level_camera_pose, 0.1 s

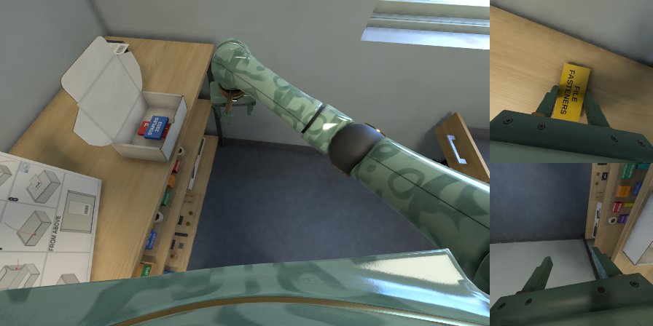R -30 467 456, -2 95 30, -100 0 -7, 75. L -713 568 69, -31 95 1, 2 -1 100, 47. Base. Camera 1408, 0 86 51, 100 0 0
R492617364498595530400500493075 L322642267469595501502499600047 B500500500

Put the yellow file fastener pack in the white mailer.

L322636267469595501502499600045
